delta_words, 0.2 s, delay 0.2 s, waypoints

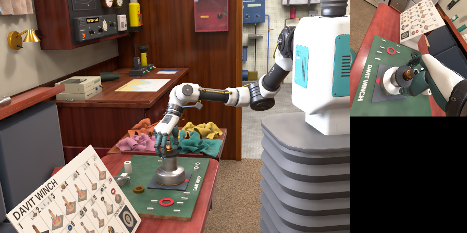R -47 532 1334, -1 100 -1, -60 -1 -80, 70, tips 15 5 124, 24 90 126, 6 89 125, -10 43 56, -22 42 51. Base. Camera 677, -1 28 96, 100 4 0

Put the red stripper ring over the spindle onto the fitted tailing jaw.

R up 9 near 1 open 15t500492500i500506500m500507500r500498508l501497507 B500500500
